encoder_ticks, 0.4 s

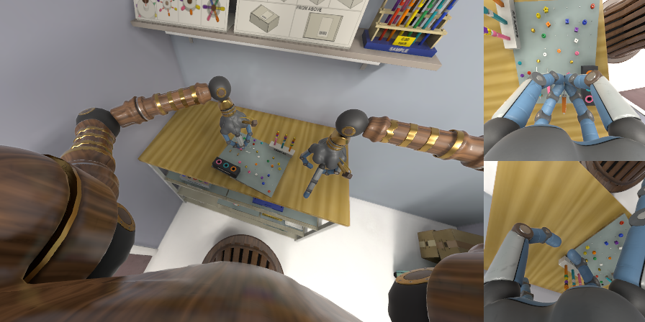R joints 60 89 -103 130 80 -81 -1, 519 -239 990, 0 0 -100, 32 95 0, 24, tips 0 -21 163, 146 0 157, 0 22 163, -146 0 157. L joints 50 74 -90 115 87 -83 88, 585 107 1005, -9 -31 -95, -90 -39 21, 6, tips 0 13 177, 12 0 178, 0 -12 178, -12 0 177. Torso joints 389. Base. Camera 105 13 1619, 53 11 -84, 19 -98 0
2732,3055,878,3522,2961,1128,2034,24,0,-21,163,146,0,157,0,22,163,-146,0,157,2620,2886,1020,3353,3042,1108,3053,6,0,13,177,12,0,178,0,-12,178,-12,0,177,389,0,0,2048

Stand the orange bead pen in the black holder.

2732,3055,878,3522,2962,1128,2034,24,0,-21,162,146,0,157,0,22,163,-146,0,157,2752,2753,1051,3320,3196,1135,2879,0,0,10,176,5,2,174,-2,-5,174,-5,-3,173,389,0,0,2048
